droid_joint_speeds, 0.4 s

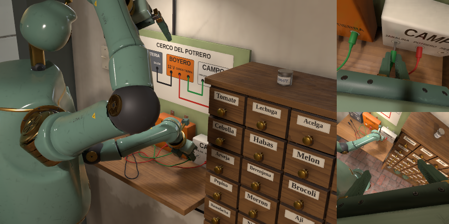R joints 133 52 -55 116 -103 122 -36, 293 -173 616, 54 42 -73, 84 -36 41, 110. L joints 26 -7 -6 85 0 -92 61, 581 230 54, 54 31 -78, 48 -88 -2, 12. Torso joints 427. Base. Camera 34 -1157 849, 29 88 -37, 95 -31 1

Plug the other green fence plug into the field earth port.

[0.00, 0.00, 0.00, 0.00, 0.00, 0.00, 0.00, 0.00, 0.03, 0.01, 0.01, -0.04, 0.01, 0.02, -0.01, 1.00, 0.000, 0.000, 0.000, 0.000]
